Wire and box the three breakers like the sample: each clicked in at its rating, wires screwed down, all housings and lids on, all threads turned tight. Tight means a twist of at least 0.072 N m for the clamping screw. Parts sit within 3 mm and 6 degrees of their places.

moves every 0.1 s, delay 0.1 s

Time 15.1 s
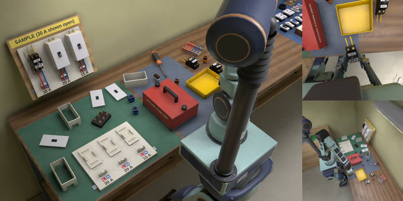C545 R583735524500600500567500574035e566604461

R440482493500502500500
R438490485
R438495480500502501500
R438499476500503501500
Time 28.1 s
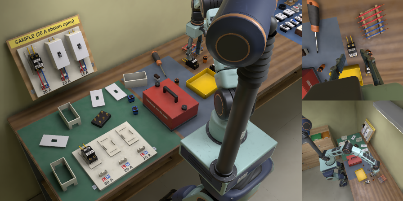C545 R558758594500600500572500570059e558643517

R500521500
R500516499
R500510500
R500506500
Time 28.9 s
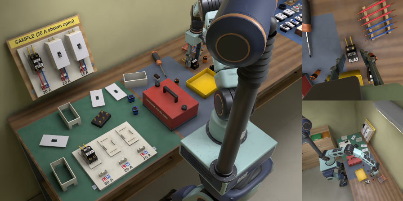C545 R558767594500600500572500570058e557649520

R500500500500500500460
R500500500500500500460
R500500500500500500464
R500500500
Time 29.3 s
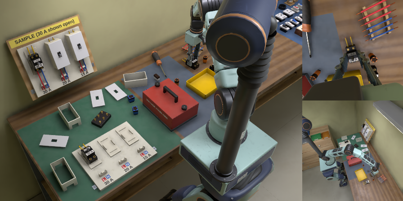C545 R558767594500600500572500570035e557649520

hold
hold
R500497500
R500493500
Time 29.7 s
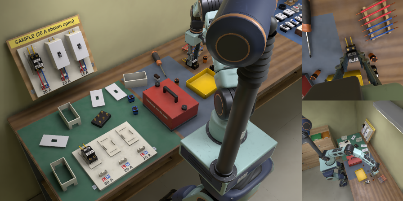C545 R558767594500600500572500570035e557649520

R500483500
R500474500
R500463500
R499456498
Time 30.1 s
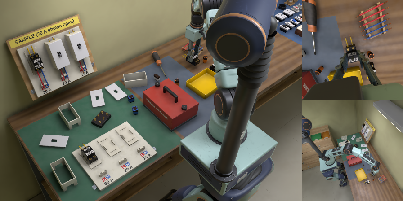C545 R558756594500600500572500570035e558643517

R495452492500500500500
R490453484
R481459472
R474468460499501500500
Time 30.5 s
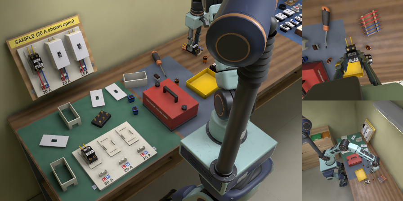C545 R553737587500600501572500570035e557630506

R468476452
R464483447499502500500
R462490444
R462495443499501500500
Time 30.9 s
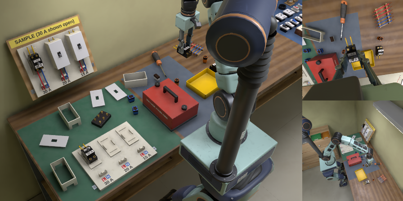C545 R540729567500600501573499568035e553619493

R462498443499501500500
R462500442499502500500
R462500442
R462500444499501500500
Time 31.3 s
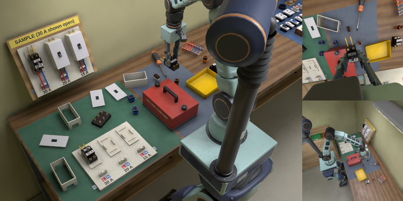C545 R522728539500600501575499566035e552609472

R462500444499501501500
R462500443499501501500
R462499442499502500500
R462500443499502500500
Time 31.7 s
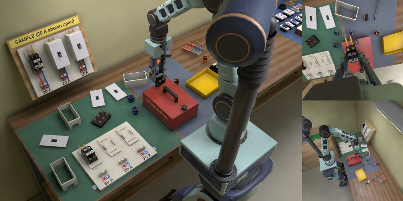C545 R508728517500600501576500565035e552606463

R462503444
R463506445499501501500
R463511445499502501500
R465517447
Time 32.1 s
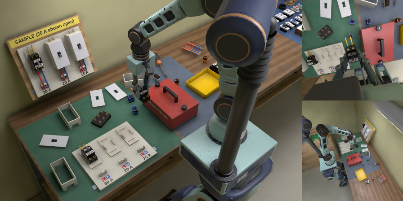C545 R489731490500600501578500563035e548606456

R470523455499501500500
R475528463
R483532476
R490535486
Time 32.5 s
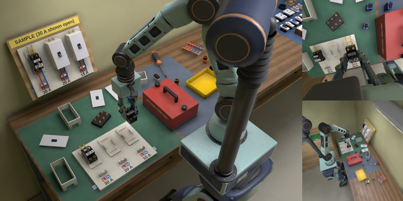C545 R478743473501600500578499562035e536610455

R496533495500501501500
R500529499
R501521500500500501500
R500512501
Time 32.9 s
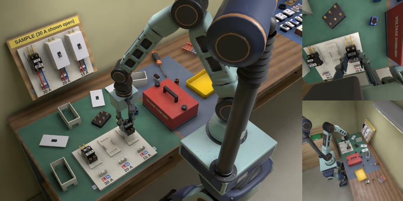C545 R478755472500600500579500561035e529614457

R500505501
hold
hold
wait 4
R499502500
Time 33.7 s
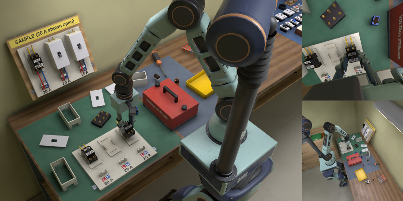C545 R478757472500600500579500562035e527615458

R498505501
R499509501
R499511501
R500510500
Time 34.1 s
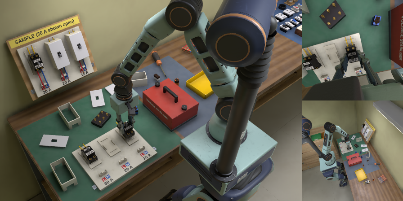C545 R477760472500600500579500562035e524617459

R500509500
R500508500
R500509500
R500512500
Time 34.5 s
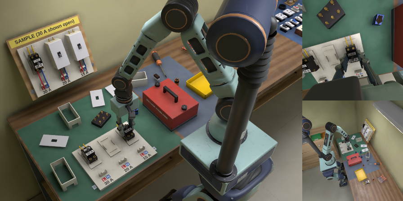C545 R477762472499600500579501562035e522618460

R500515500
R500517500
R500519500
hold
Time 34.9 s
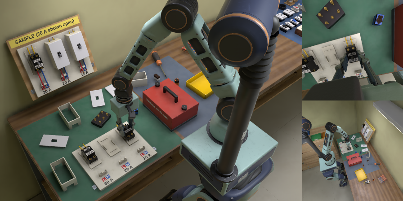C545 R477763472500600500579500562035e522619460

R498501501
hold
hold
hold
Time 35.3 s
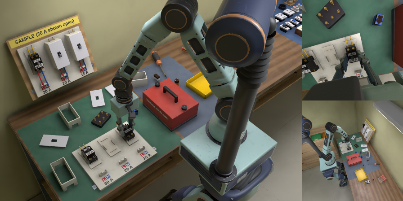C545 R477763472500600500579500562035e522618460

hold
hold
R499501500
R500500500
hold
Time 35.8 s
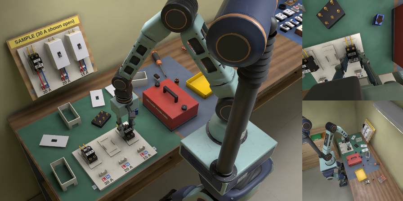C545 R477763472500600500579500562035e522618460

R500499499
R500498499
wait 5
R500498499500500500521
hold
hold
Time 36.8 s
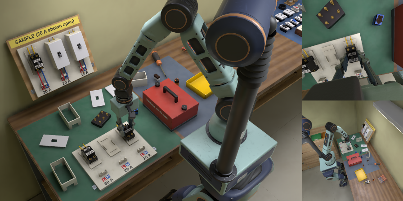C545 R477762472499600500579500562037e523618460

hold
hold
hold
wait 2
R500497500
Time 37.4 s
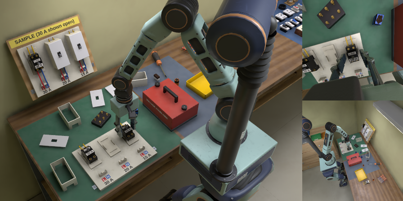C545 R477762472500600500579500562056e523618460

R500493500
R500485500
R500477501
R504468503500503500500
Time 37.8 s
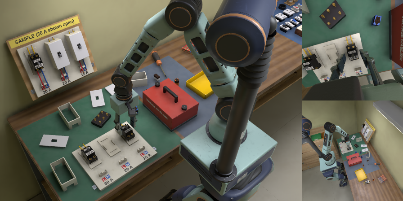C545 R477757472500600500579500562056e525616459

R508463508500507500497
R517462517499514499500
R526465526499521499500
R535472534500528500500
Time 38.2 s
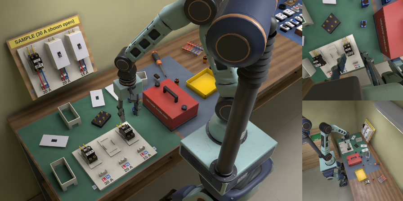C545 R484740479500600500589501545053e542608455

R541479540500534500500
R543487543500536499500
R543492544500537499497
R544497543500536499497
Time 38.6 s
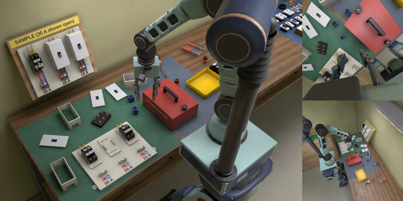C545 R500733495499600499600501500053e551605455

R544499543500535499500
R544500544501536499500
R544500544501536499500
R544501543501536499500
